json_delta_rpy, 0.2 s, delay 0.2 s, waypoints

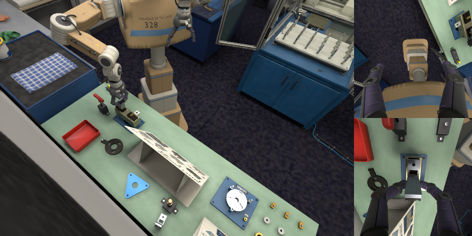R 361 -337 158, 0 0 -100, -50 87 -1, 23, tips 0 -20 145, 0 20 146. L 281 38 416, 0 0 -100, 0 -100 0, 126, tips 0 75 146, 0 -74 147. Base. Camera 1091 -347 1004, -51 26 -82, 37 93 6

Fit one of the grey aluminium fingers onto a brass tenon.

{"right": {"position": {"x": -1.2, "y": -0.2, "z": -13.0}, "rotation": {"roll": 0.2, "pitch": 0.4, "yaw": -0.1}, "grip": 0.07, "thumb": {"thumb_x": 0.0, "thumb_y": 25.4, "thumb_z": -11.8}, "index": {"index_x": 0.0, "index_y": -37.9, "index_z": -21.0}}, "left": {"position": {"x": 0.7, "y": -0.2, "z": -0.2}, "rotation": {"roll": -0.1, "pitch": -0.1, "yaw": 0.0}}, "base": {"forward": -0.8, "left": -0.1, "turn_left": 0.0}}
